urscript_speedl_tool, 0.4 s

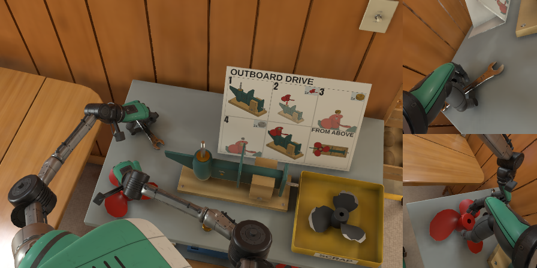R -233 1361 639, 0 100 0, -44 0 90, 47, tips 15 15 124, 24 78 125, 6 78 126, -10 40 66, -22 39 60. L -196 1415 882, 13 99 7, -85 14 -50, 15, tips 18 -26 106, 17 -68 108, 7 -43 74, -10 -40 66, -22 -39 60. Base. Camera 1417, 0 86 52, 100 1 0

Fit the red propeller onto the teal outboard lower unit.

speedl(in_tool([0.000, 0.001, 0.001, 0.00, 0.00, 0.00]), a=5) # right
rq_move(192) # right
set_thumb([0.001, 0.037, -0.007]) # right
set_index([-0.003, -0.020, -0.002]) # right
set_middle([0.000, -0.020, -0.007]) # right
set_ring([0.000, 0.000, -0.006]) # right
set_little([0.002, 0.002, -0.008]) # right
speedl(in_tool([0.000, 0.000, 0.000, 0.00, 0.00, 0.00]), a=5) # left
rq_move(216) # left
set_thumb([0.000, 0.000, 0.000]) # left
set_index([0.000, 0.000, 0.000]) # left
set_middle([0.000, 0.000, 0.000]) # left
set_ring([0.000, 0.000, 0.000]) # left
set_little([0.000, 0.000, 0.000]) # left
set_base([0.000, 0.000, 0.000])
